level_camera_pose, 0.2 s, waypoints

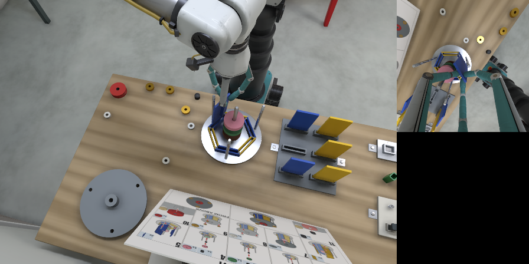R 54 598 364, 0 100 0, 25 0 97, 9, tips 0 -12 199, 7 4 196, -11 6 199. Camera 738, -3 91 41, 100 3 0
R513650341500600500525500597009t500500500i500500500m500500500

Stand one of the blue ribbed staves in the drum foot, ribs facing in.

R513650341500600491524509597000t500506499i490492495m507500498
